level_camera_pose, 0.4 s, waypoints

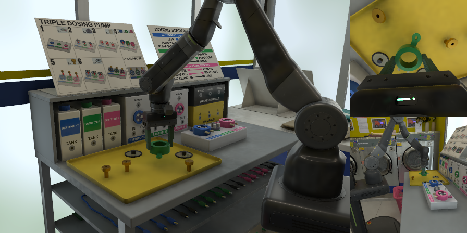R -49 346 990, 0 100 0, -90 0 -44, 71. Base. Camera 418, 0 24 97, 100 -1 0
R488586498500600500410500456071 B500500500

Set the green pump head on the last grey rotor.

R494580505500600500401500484058
